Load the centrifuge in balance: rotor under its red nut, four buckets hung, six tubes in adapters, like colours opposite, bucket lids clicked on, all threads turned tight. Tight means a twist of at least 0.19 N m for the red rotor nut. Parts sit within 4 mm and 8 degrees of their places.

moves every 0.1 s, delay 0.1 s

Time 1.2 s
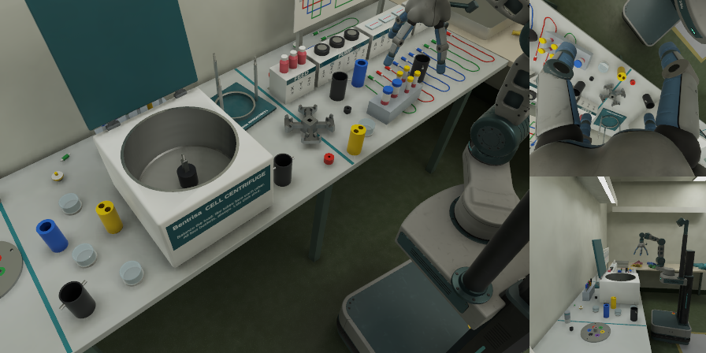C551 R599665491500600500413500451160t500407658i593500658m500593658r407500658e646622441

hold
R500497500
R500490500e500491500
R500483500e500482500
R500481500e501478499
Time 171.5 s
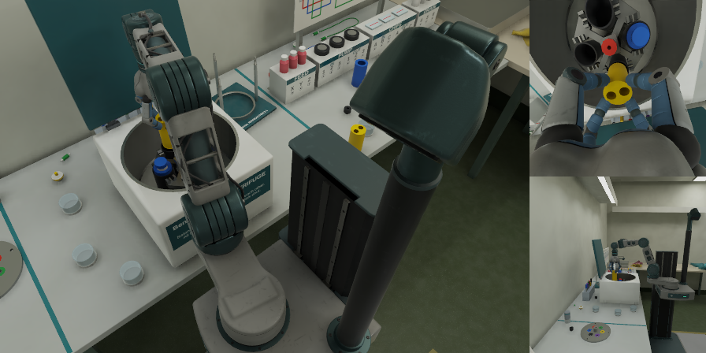C551 R431693458500600500408500540043t500469656i531500657m500531657r469500656e461618394

R499504499500497500500
R500504499
R500504500
R500504500
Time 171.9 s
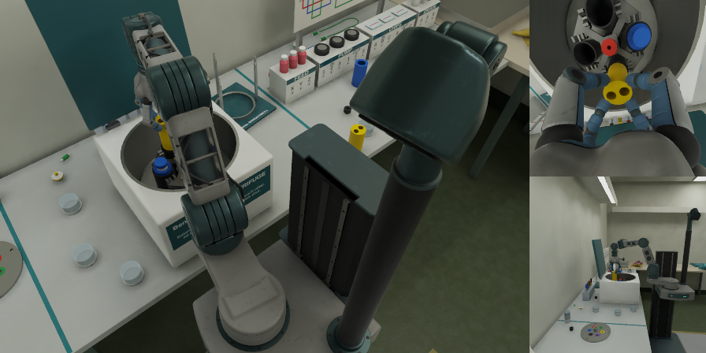C551 R430695458500600500407500537043t500469656i531500657m500531657r469500656e461618394

R500504500
R500503500
R500502500
R500501500
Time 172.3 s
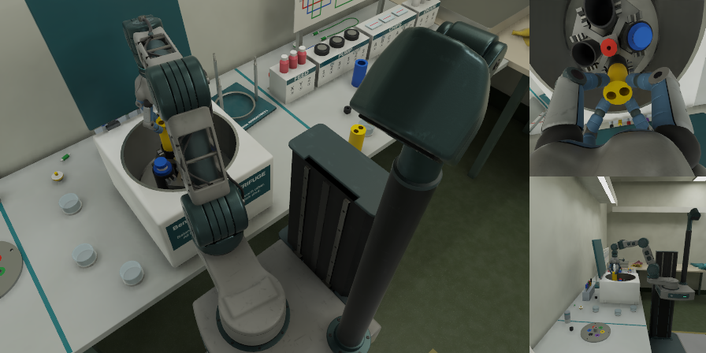C551 R430696458500600500407500537043t500469656i531500657m500531657r469500656e461619394

hold
hold
R500502500
R501506500
R501515499
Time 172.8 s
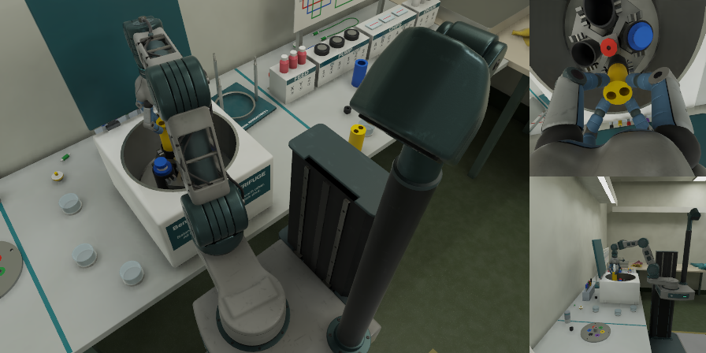C551 R430697458500600500407500537043t500469656i531500657m500531657r469500656e461619394

R501524499
R500529500
R500530500
R500528500
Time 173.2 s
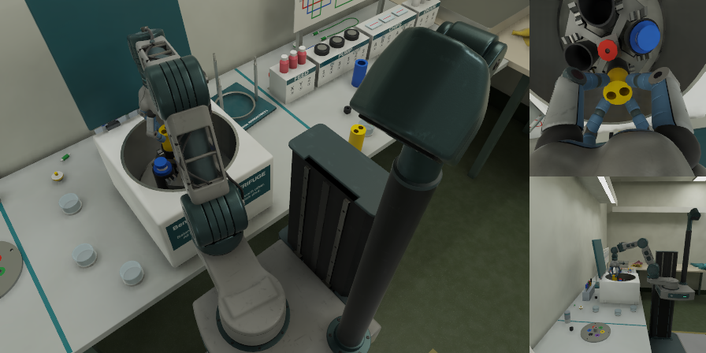C551 R430708458500600500407500537043t500469656i531500657m500531657r469500656e459620397

R500523499t500510497i484500494m500485494r516500494
R500513499t500503499i494500498m500495498r505500498
R500504500t500499500i501500500m500501500r499500500
Rt500497500i503500500m500503500r497500500
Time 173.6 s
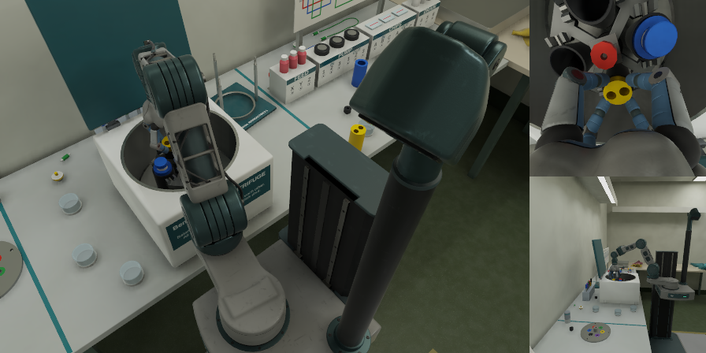C551 R430716458500600500407500537044t500468657i531500657m500531657r469500656e458621399

R500499500500501500500t500496500i504500500m500504500r496500500
hold
Ri503500500m500503500
Rt500498500i503500500m500503500r498500500
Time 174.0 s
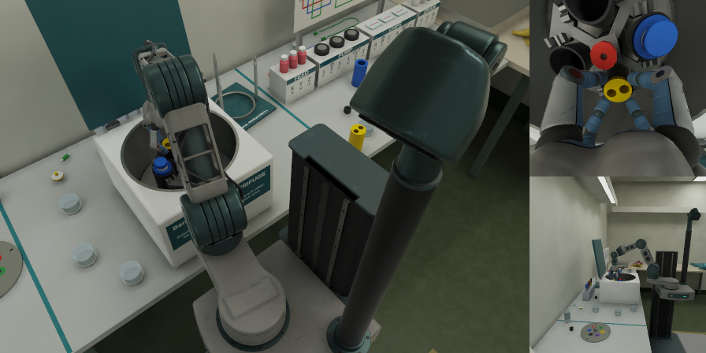C551 R430716458500600500407500538052t500464657i536500657m500535657r464500657e458621399

Rr497500500
R500498500t500498501r497500501
R500488500m500501501
R501478500t500504501i496500501m500497501r503500501
R502473499t500505500r505500500
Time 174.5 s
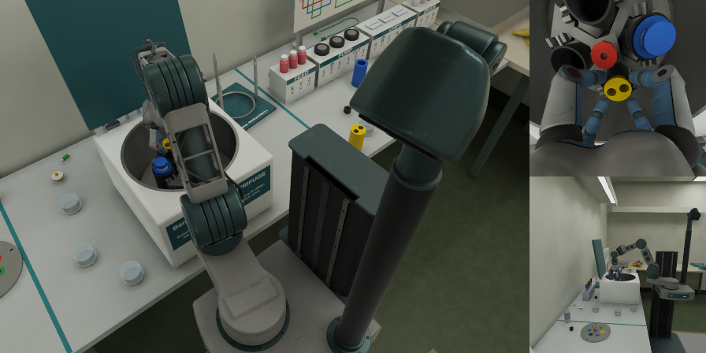C551 R430713458500600500407500538057t500462658i538500657m500538657r461500657e459620397

R504474499500499500500t500506500i496500500m500495500r505500500
R511479500t500502499m500498499r502500499
R519485499500498500500t500505498i492500497m500492497r508500497
R525489498500497500500t500501500i497500500m500497500r503500500
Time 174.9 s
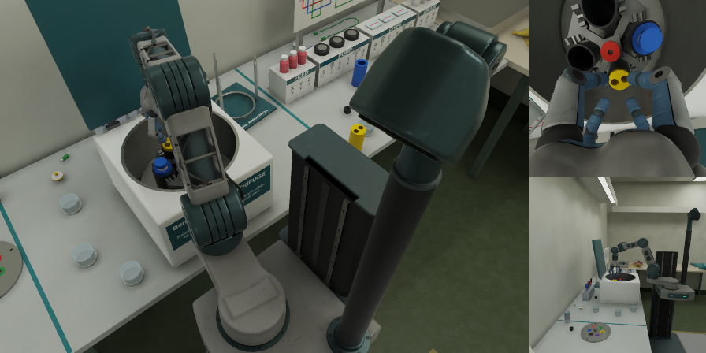C551 R433703458500600500407500537047t500468658i534500657m500534658r466500657e461619395

R527490498500497500500t500504499i494500498m500493498r506500498e518496495
R530490498499497499500t500509497i488500496m500487496r512500496
R532490498499497499500t500499501i502500501m500502501r498500501
R533491498500497500500
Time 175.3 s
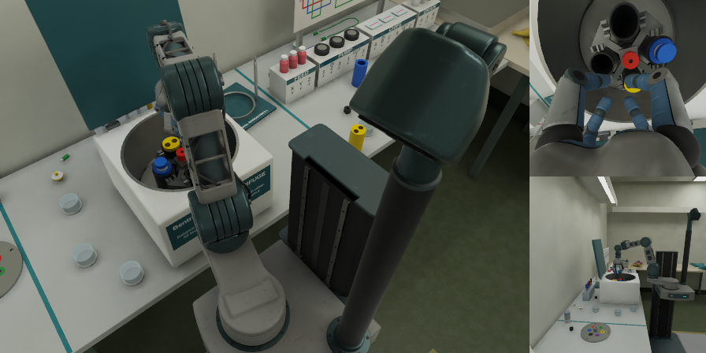C551 R444699457500600500405500533034t500473656i527500655m500526655r473500655e468617392

R532493498500497500500
R523500499500497500500
R512506499t500499500
R504506500
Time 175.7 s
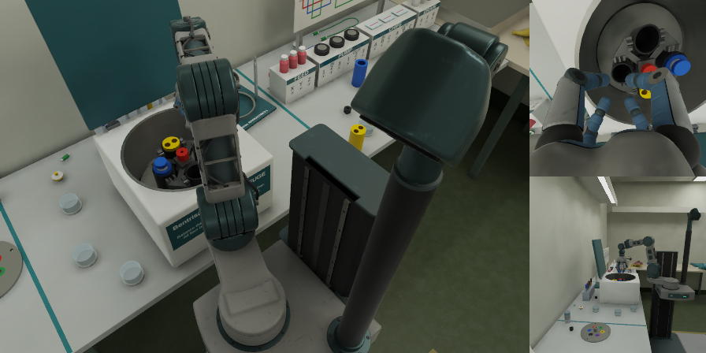C551 R457696457500600500404500528043t500469658i531500657m500531657r469500657e475615389

hold
hold
hold
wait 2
B498500500
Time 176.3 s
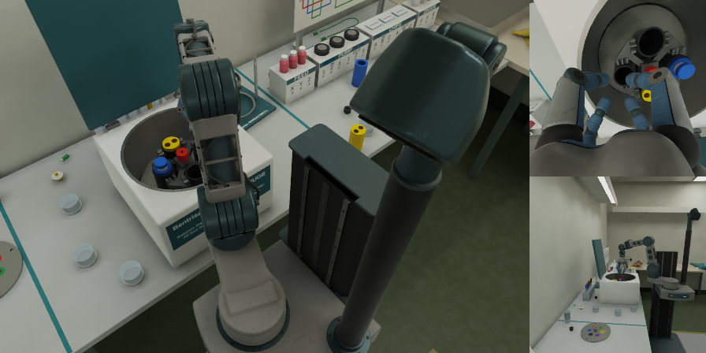C551 R458698457500600500404500528044t500468658i531500657m500531657r469500657e475615389

B494500500
B487500500
R501500500 B479500500
B472500500
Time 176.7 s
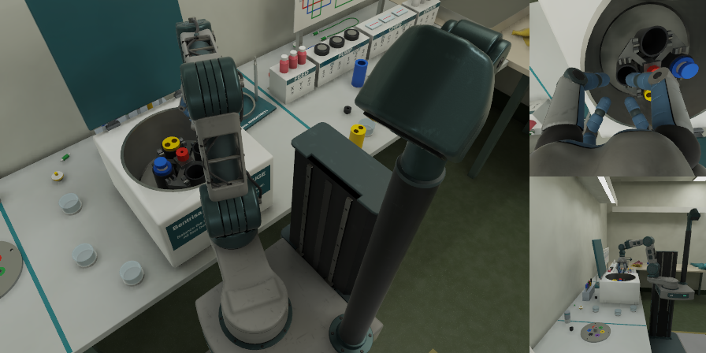C551 R460698458500600500404500528044t500468658i531500657m500531657r469500657e477615391

B466500499
B460500499
B454500499
B448500499
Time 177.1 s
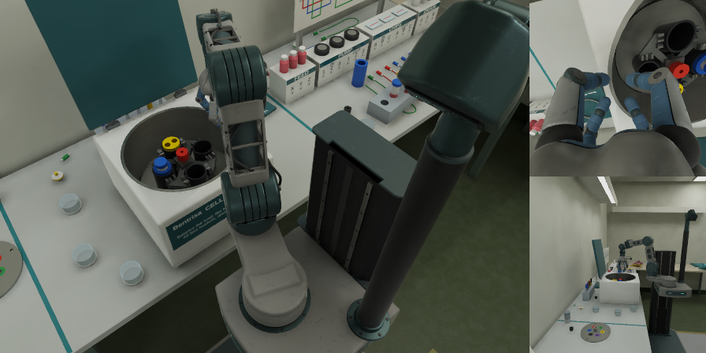C551 R471698468500600500404500528044t500468658i531500657m500531657r469500657e489615400

B443500499
B440500499
B437500499
B433500499
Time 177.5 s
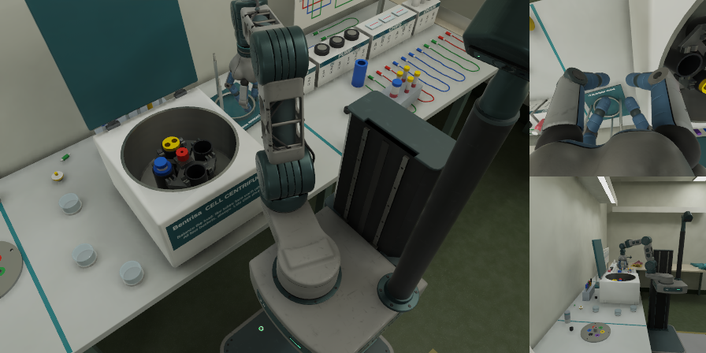C551 R491698483500600500404500528044t500468658i531500657m500531657r469500657e508615415

B431500498
B430500498
B429500499
B429500499
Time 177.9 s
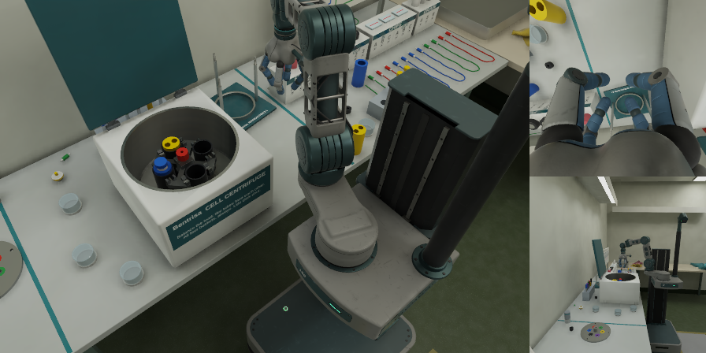C551 R515698503500600500404500529044t500468658i531500657m500531657r469500657e532615435

B430500499
B432500499
B434500499
B437500498
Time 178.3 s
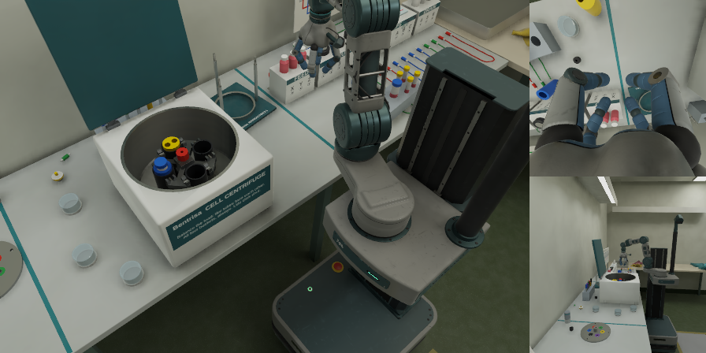C551 R540698522500600500404500529044t500468658i531500657m500531657r469500657e556615454

B440500498
B445500499
B450500499
B455500499
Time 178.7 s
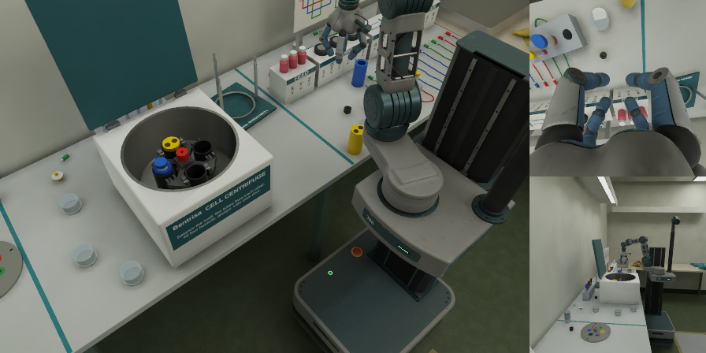C551 R561698539500600500404500529044t500468658i531500657m500531657r469500657e577615471

B460500500
B466500500
B473500500
B481500500
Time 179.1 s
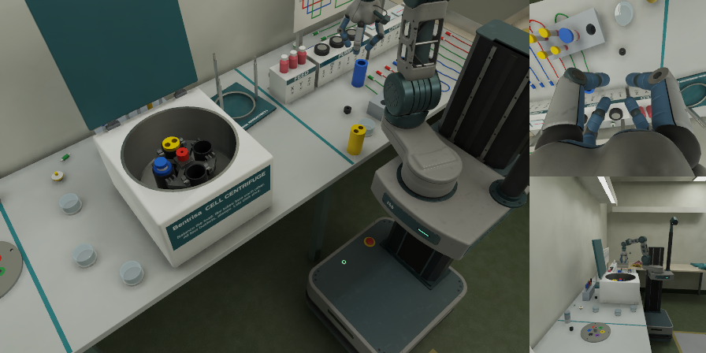C551 R575698550500600500404500529044t500468658i531500657m500531657r469500657e591615482

B488500500
B494500500
hold
hold
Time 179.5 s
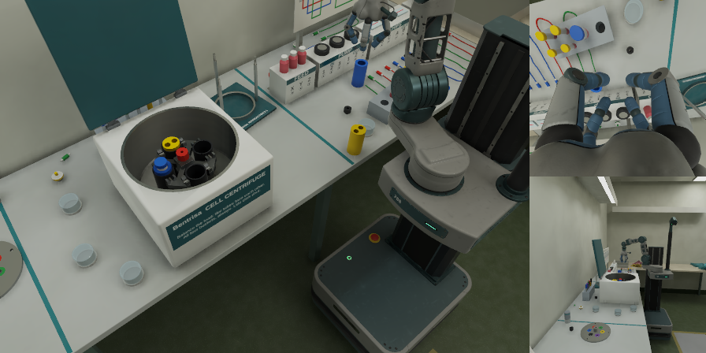C551 R580698554500600500404500529044t500468658i531500657m500531657r469500657e596615486

R503493499
R508489500500499500500
R520499499500498500500
R531514498500496500500
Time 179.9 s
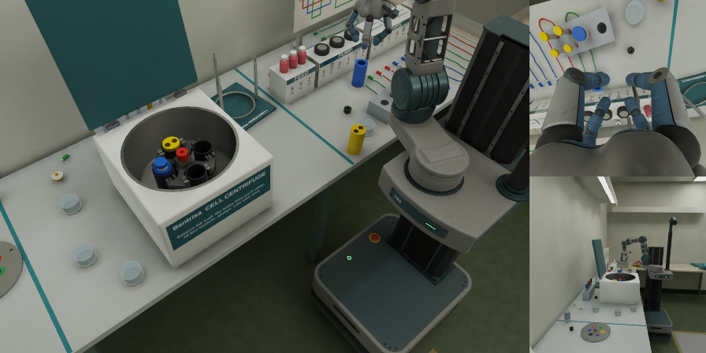C551 R582696554500600500404500529044t500468658i531500657m500531657r469500657e597615485

R541524498500495500500
R546527498500495500500
R548529498500495500500
R548530498500495500500
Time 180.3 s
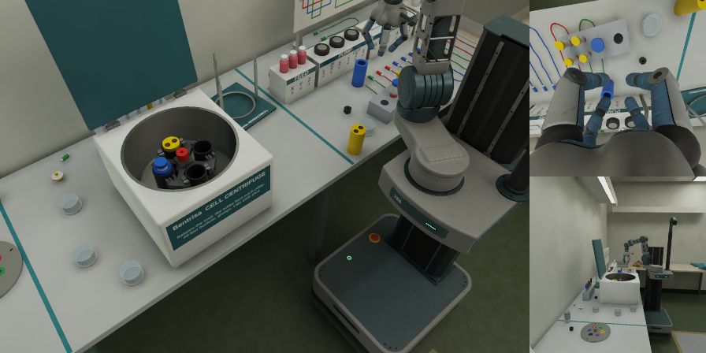C551 R597704553500600500403500523044t500468658i531500657m500531657r469500657e603615485

R547530497500494500500
R546529497500495499500
R540527498500496499500
R531525498500496500500
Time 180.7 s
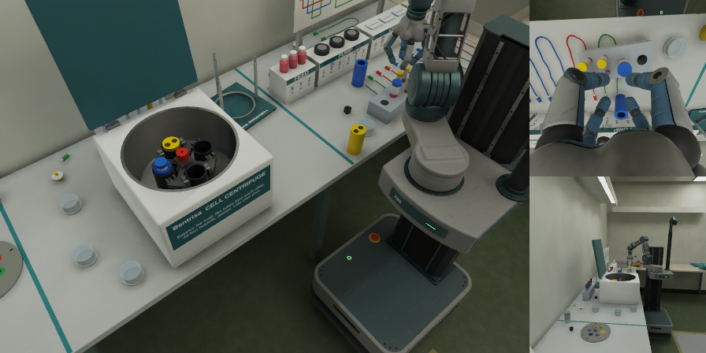C551 R620718552500600500401500514044t500468658i531500657m500531657r468500657e614616492

R517523499
R506520500
R500512500
hold
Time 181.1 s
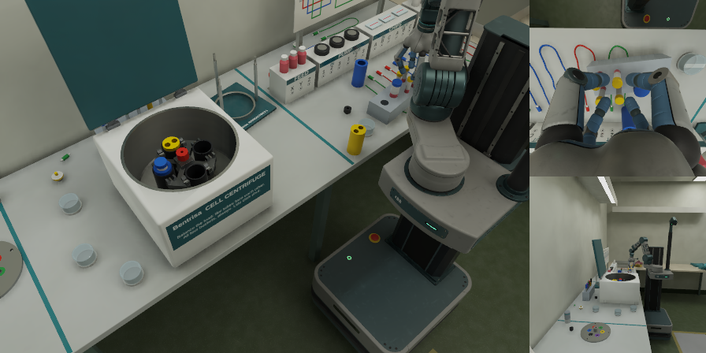C551 R626727552499600499401499511044t500468658i531500657m500531657r468500657e617618496

hold
hold
hold
hold
hold
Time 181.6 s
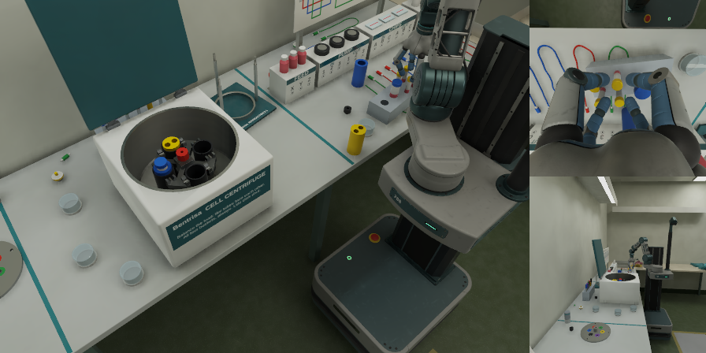C551 R626728552500600500401500511044t500468658i531500657m500531657r468500657e617618496

R500501500t500505500i495500500m500495500r504500500
R500504500
R501505500t500505500i495500500r504500500
R501505500t500504500i496500500m500496500r504500500
R500505500t500502500i498500500m500498500r501500500
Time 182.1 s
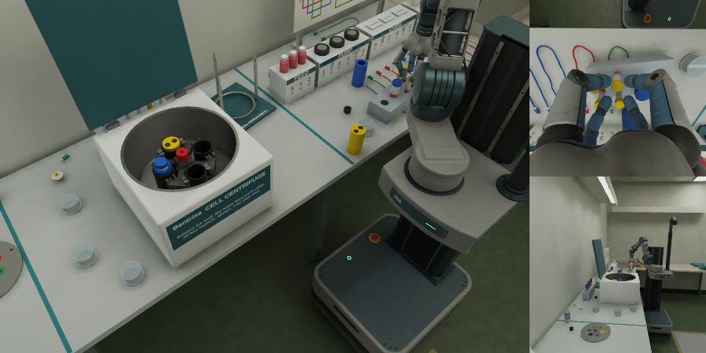C551 R626729552500600500401500511035t500473658i527500657m500527657r472500657e617618497

R500506500t500505498i493500498m500493498r506500498
R500506500t500502499i497500499m500498499r502500499
R500505500t500505498i493500497m500493497r507500497
R500505500t500498501i502500501m500502501r500500501
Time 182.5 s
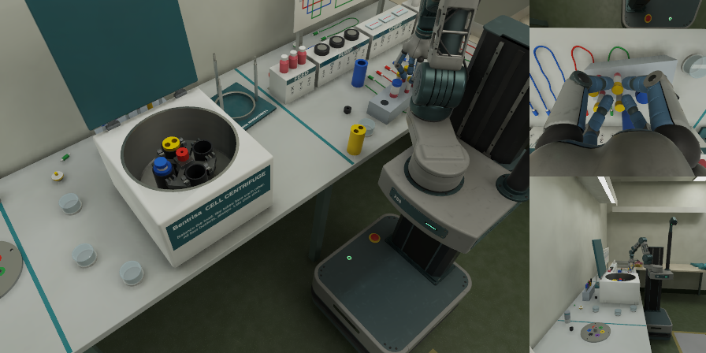C551 R626732552500600500401500511026t500478656i522500656m500522656r476500656e618619499

R500505500
R500504500t500502501i499500502m500499502r505500502
Rr502500501
Rt500504500i496500500m500496500r504500500
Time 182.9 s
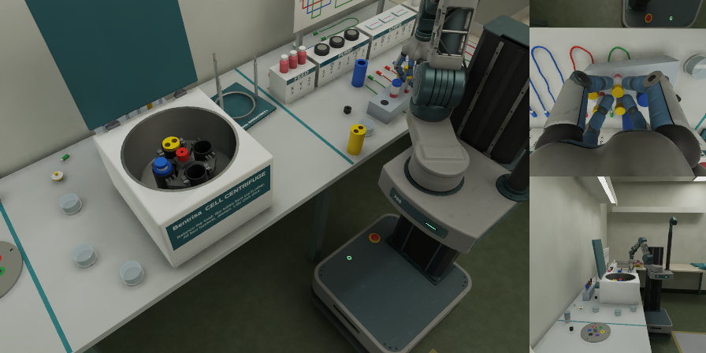C551 R626734552500600500401500511025t500478657i522500657m500522657r479500657e618620500

Rt500504500i495500500m500495500r504500500
Rt500502499i495500498m500496498r505500498
Rt500505497i490500495m500490495r510500495
Rt500509495i485500492m500485492r515500492
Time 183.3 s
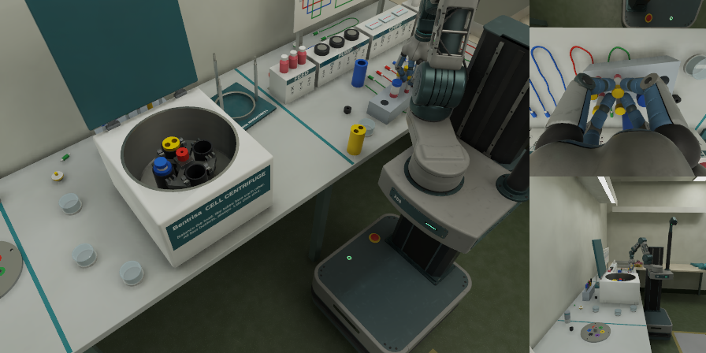C551 R626734552500600500401500511019t500481657i519500658m500519658r481500658e618620500

Rt500508496i486500493m500487493
hold
R500493499
R500480499
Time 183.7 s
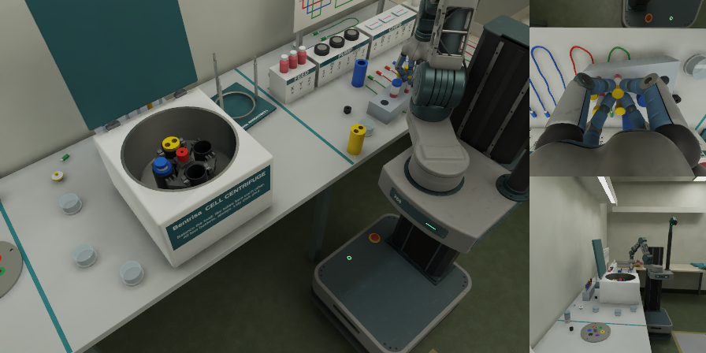C551 R626734552500600500401500511016t500482656i518500657m500518656r482500657e618620500

R500466500
R500454500
R497449499
R492449497500500500500
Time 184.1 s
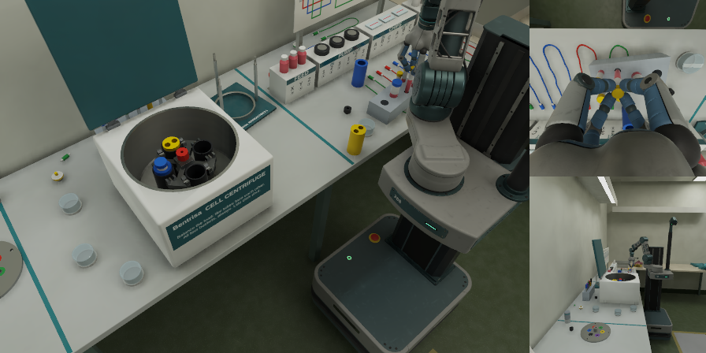C551 R626721552500600500401500511016t500482656i518500657m500518656r482500657e616617492

R484452494
R476454491
R469458488
R464461487
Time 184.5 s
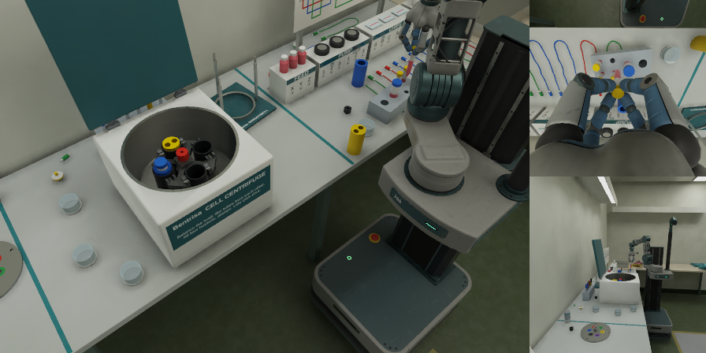C551 R620700550500600501401500511016t500482656i518500657m500518656r482500657e612614481

R460465486499499500500
R458468485
R456472484
R454476482
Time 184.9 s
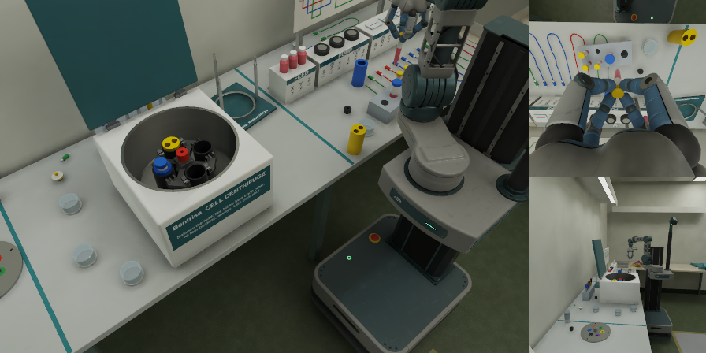C551 R604685544500600501401500510016t500482656i518500657m500518656r482500657e606613471

R452480482500499500500
R451485482
R450489482499499500500
R450493481499499500500
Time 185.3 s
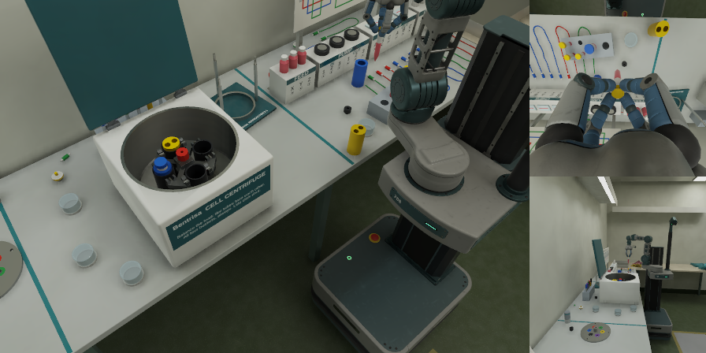C551 R582675535500600501400500510016t500482656i518500657m500518656r482500657e598614464

R450495481
R449496481500499501500
R449496481
R449496481500499500500
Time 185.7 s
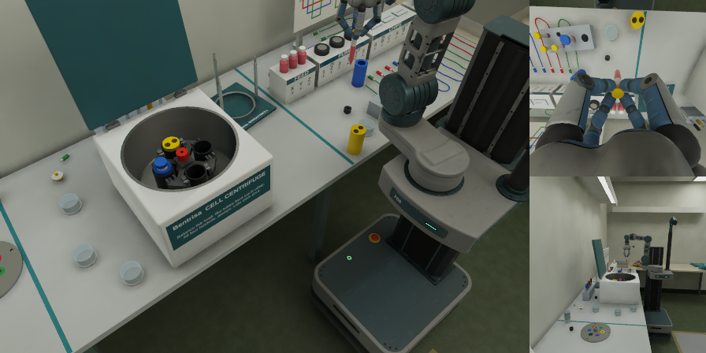C551 R563673528500600500400500509016t500482656i518500657m500518656r482500657e593613463

R449497481500499500500
R450497481
R450496482500499500500
R450496481
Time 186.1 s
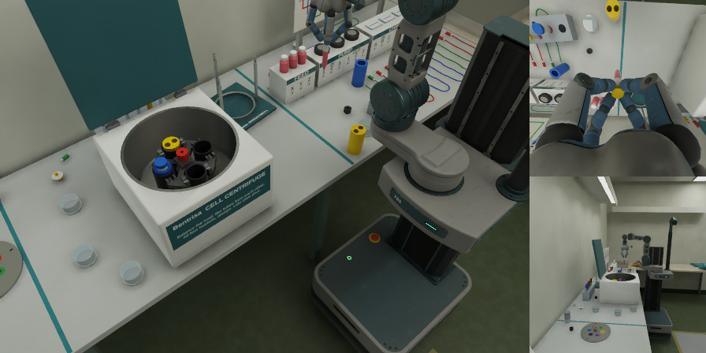C551 R541672520501600500400501508016t500482656i518500657m500518656r482500657e584613463

R449496481500499501500
R449496481
R452496482500499501500
R457496484
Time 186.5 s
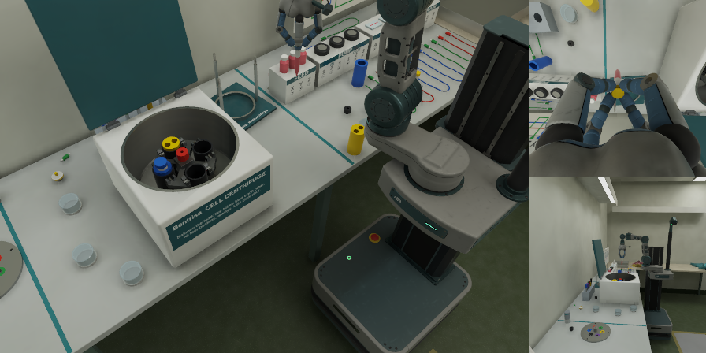C551 R519671511500600500400500506016t500482656i518500657m500518656r482500657e572614464

R467499488500499500500
R480505493e490503504
R491506497
R498503500
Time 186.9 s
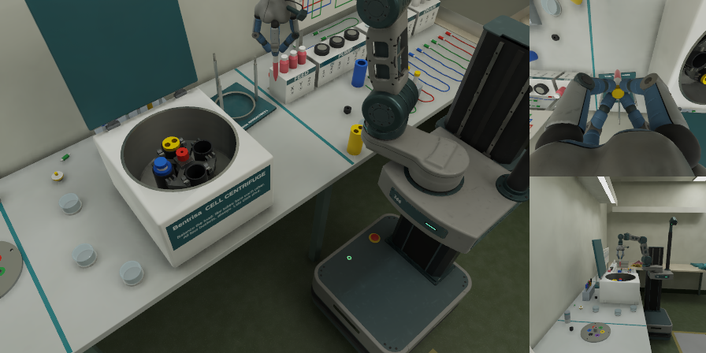C551 R505673506501600500400501505016t500482656i518500657m500518656r482500657e563616465

hold
hold
hold
hold
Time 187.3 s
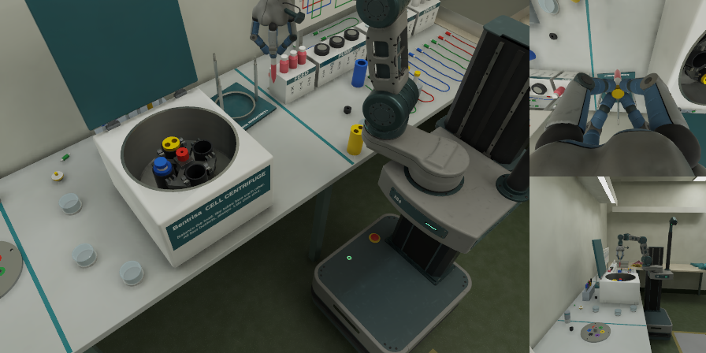C551 R504673506500600500400500505016t500482656i518500657m500518656r482500657e563616465

Rt500507497i486499492m500488494r514499493
B507500500
B519500500
B532500500
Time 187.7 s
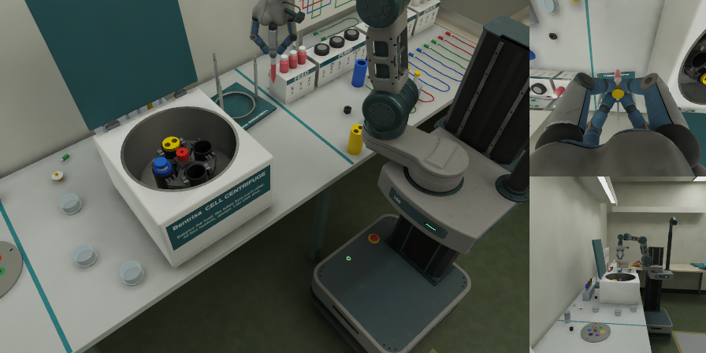C551 R502673504500600500400500505016t500482656i517500656m500518656r482500657e560616463

B544500501
B553500501
B558500501
B560500501
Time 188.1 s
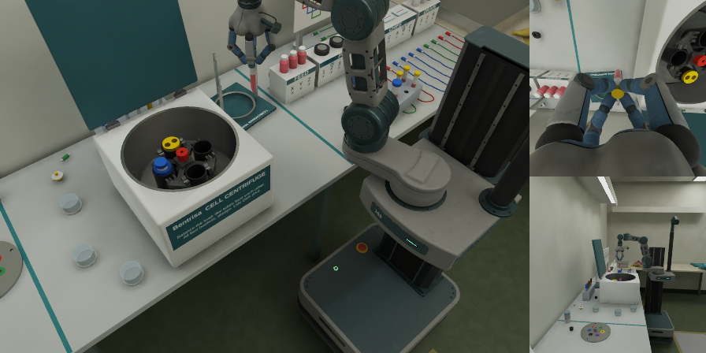C551 R487673492500600500400500505016t500482656i517500656m500518656r482500657e548616453

B560500501
B556500501
B548500501
B538500500
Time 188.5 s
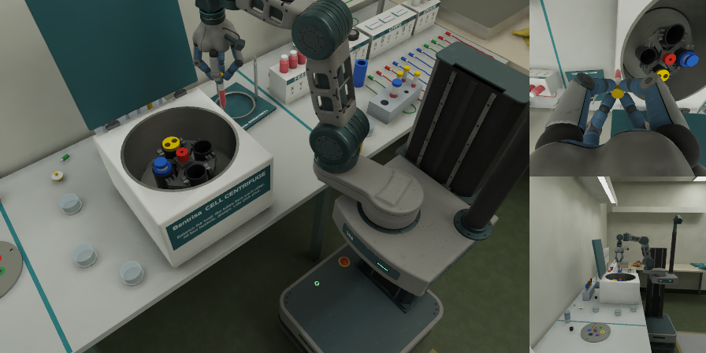C551 R464673474500600500400500505016t500482656i517500656m500518656r482500657e524616434

B526500500
Ri487499493r514499493 B512500500
hold
hold
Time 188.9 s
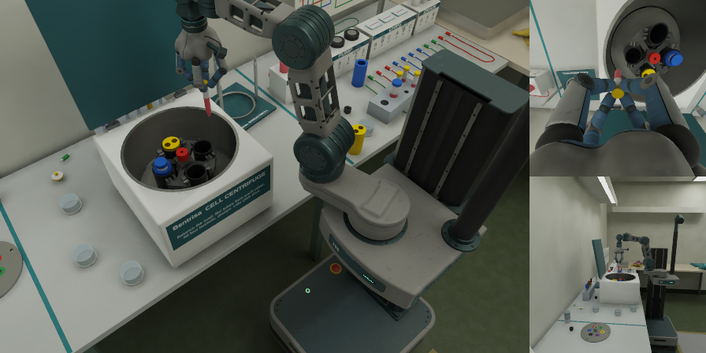C551 R459673469500600500400500505016t500482656i518500656m500518656r482500657e518616430

hold
hold
hold
hold
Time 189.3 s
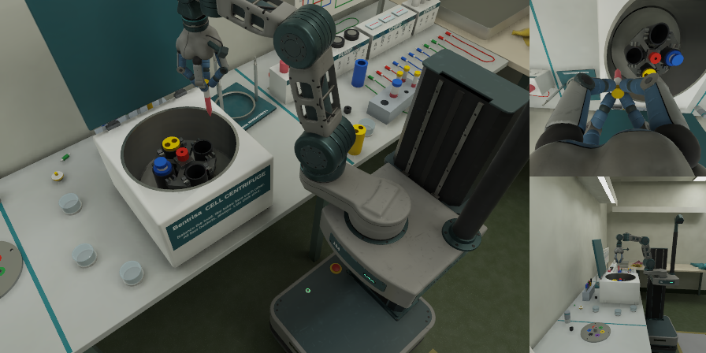C551 R459673470500600500400500505016t500482656i518500656m500518656r482500657e518616430

hold
R497493499i487499493r514499492
R493487497i487499493r514499492
R483494494i487499493r514499493
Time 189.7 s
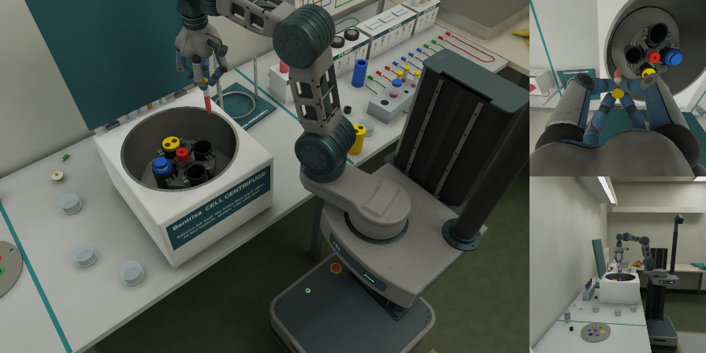C551 R458671470500600500400500505016t500482656i518500656m500518656r483500656e518616430

R474506490i486499493r514499493
R469512489i486499493r514499493
R468513489i487499493r514499493
R467514488i487499493r514499493
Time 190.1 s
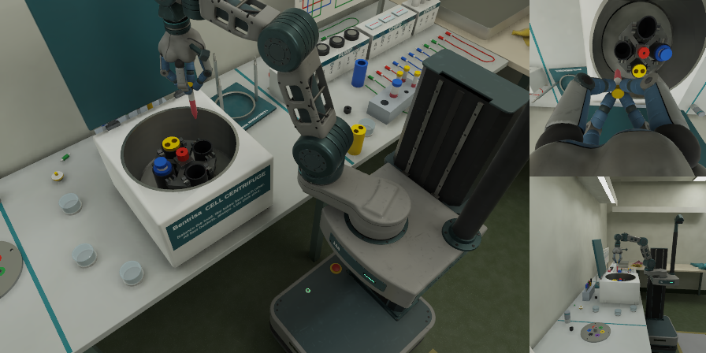C551 R448673466501600500400501505016t500482656i518500656m500518656r483500656e510618430

R466516487500499500500i487499493r514499493
R470517489i486499493r514499493
R478517492i487499493r514499493
R488518496i487499493r514499493e495504502
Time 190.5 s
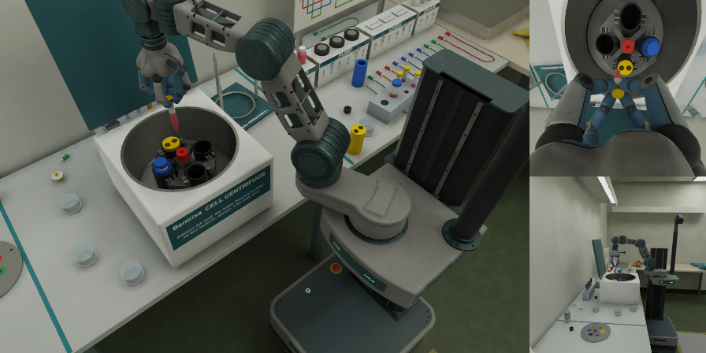C551 R434680461501600499400501504016t500482656i518500656m500518656r483500656e499623430

R496519498i487499493r514499493
R500513501500500501500i487499493r514499493
Ri487499493r514499493
Ri487499493r514499493
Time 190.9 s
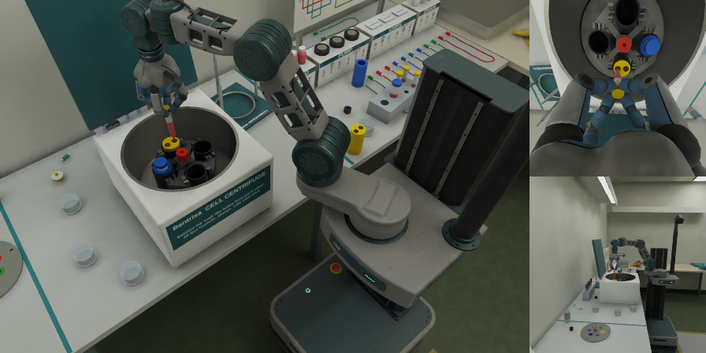C551 R432687460500600500400500504016t500482656i518500656m500518656r483500656e498624431

Ri487499493r514499493
Ri487499493r514499493
Ri487499493r514499493
Ri487498493r514499493
Ri487498493r514498493
Ri487498493r514498493
Ri487498493r514498493
Ri487498493r514498493
R500502499i487498493r514498493
R500506499i487498493r514498493
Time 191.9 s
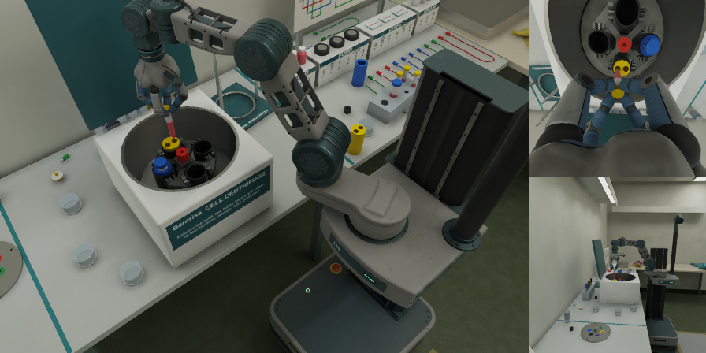C551 R432686460500600500400500504016t500482656i518500656m500518656r483500656e498624431

R500515499i487498493r514498493
R501524499i487498493r514498493
R500529500i487498493r514498493
R500530500i487498493r514498493
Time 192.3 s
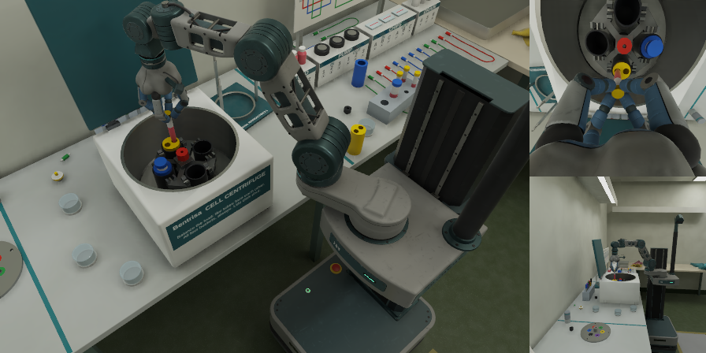C551 R432692460500600500400500504016t500482656i518500656m500518656r483500656e498624431

R501531500i487498493r514498493
R501530500i487498493r514498493
R500527500i487498493r514498493
R500522500t500505498i490499495m500491496r511499495
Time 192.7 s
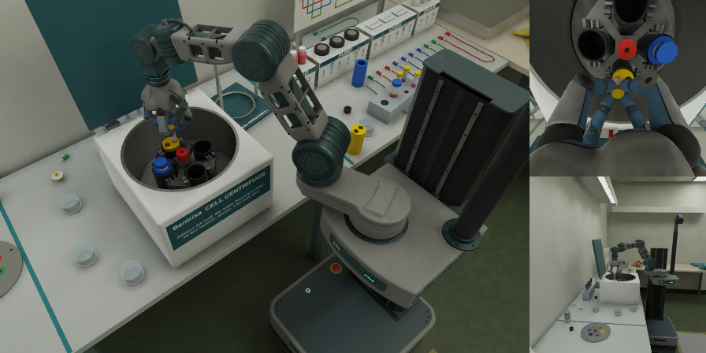C551 R433706460500600500400500504016t500482656i518500656m500518656r483500656e497625431

R500513500t500502499i497500498m500497498r504500498
Rt500499500i501500500m500501500r499500500
R500500500t500497500i503500500m500503500r497500500
Rt500495500i504500500m500504500r496500500
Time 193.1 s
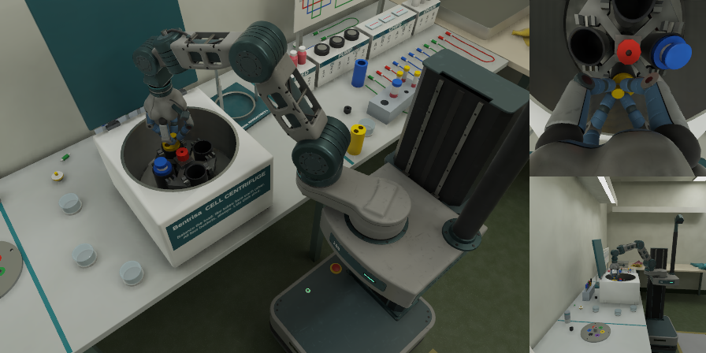C551 R433712460500600500400500504019t500481657i519500657m500519657r481500657e495626432

hold
Ri503500500m500503500r497500500
Rt500498500i503500500m500503500r497500500
Rt500498501i502500501m500502501
R500498500i502500501m500502501r498500501
